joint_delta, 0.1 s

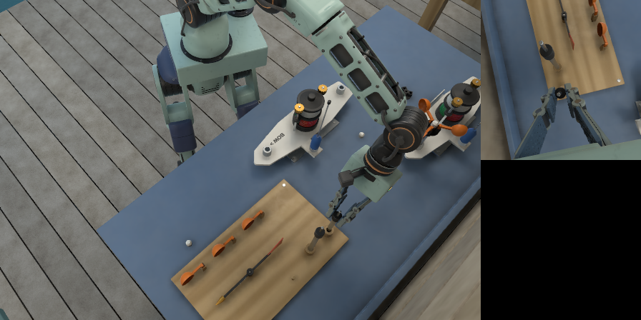R joints -17 44 10 75 -30 64 104, 619 150 137, 15 -31 -94, -91 -42 0, 19. Torso joints 378. Base. Camera 852 -168 1004, -45 15 -88, 31 95 0

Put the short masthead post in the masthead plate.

R503452502525510521490481
